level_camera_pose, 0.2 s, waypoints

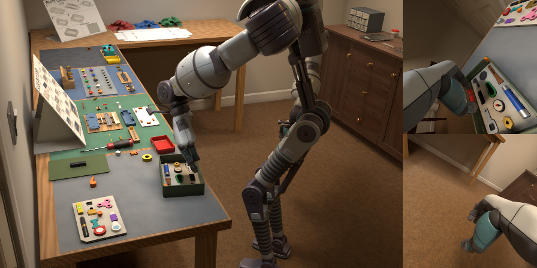R 502 1161 2207, 0 100 1, -8 -1 100, 60, tips 21 18 153, 30 98 155, 6 98 154. L -12 760 1276, 31 95 6, -19 0 98, 23, tips 21 -28 153, 22 -87 155, 9 -56 79. Base. Camera 1676, 1 45 89, 100 -2 0
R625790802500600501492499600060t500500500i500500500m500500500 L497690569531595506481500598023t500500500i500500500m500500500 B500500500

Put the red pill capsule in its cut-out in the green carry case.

Rt501500500 L497695569531595507477500597008t500491499i501509498
